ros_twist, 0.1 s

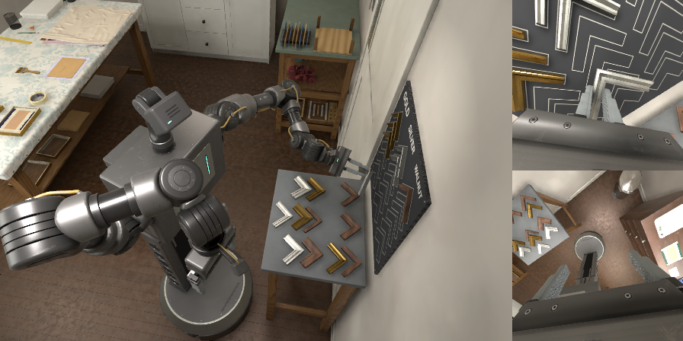R 393 -233 1476, 0 0 -100, 0 -100 0, 110. L 584 439 1194, 98 14 -17, -1 -75 -67, 19. Base. Camera 622 -438 2198, -31 53 -79, 87 49 -1

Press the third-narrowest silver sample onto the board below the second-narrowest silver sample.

right_twist: {linear: {x: 0.000, y: 0.000, z: 0.000}, angular: {x: 0.00, y: 0.00, z: 0.00}}
right_gripper: {position: 0.110}
left_twist: {linear: {x: 0.081, y: -0.050, z: 0.182}, angular: {x: 0.27, y: -0.82, z: 0.02}}
left_gripper: {position: 0.000}
cmd_vel: {linear: {x: 0.000, y: 0.000}, angular: {z: 0.00}}
